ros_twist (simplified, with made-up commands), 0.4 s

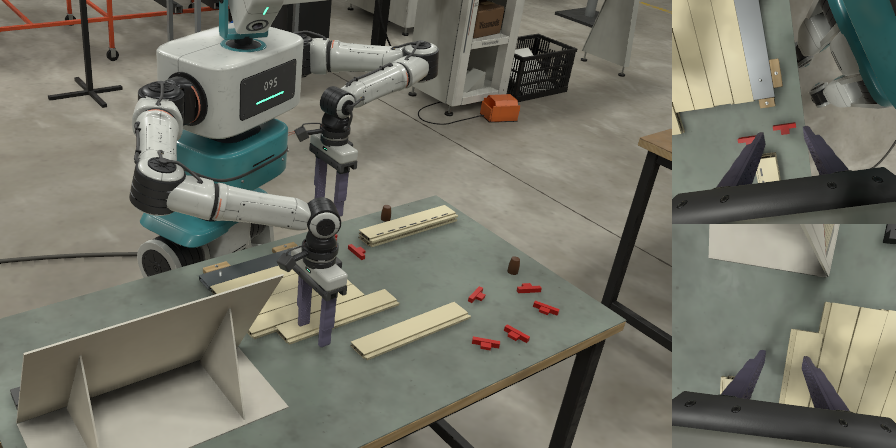R 483 -275 24, 1 1 -100, -93 38 0, 65. L 288 62 97, 0 0 -100, -92 38 0, 68. Base. Camera 1138 -1344 1006, -44 74 -50, 84 54 8

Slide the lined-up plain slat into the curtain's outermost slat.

right_twist: {linear: {x: -0.046, y: -0.098, z: 0.000}, angular: {x: 0.00, y: 0.00, z: 0.02}}
right_gripper: {position: 0.065}
left_twist: {linear: {x: 0.000, y: 0.000, z: 0.000}, angular: {x: 0.00, y: 0.00, z: 0.00}}
left_gripper: {position: 0.068}
cmd_vel: {linear: {x: 0.000, y: 0.000}, angular: {z: 0.000}}
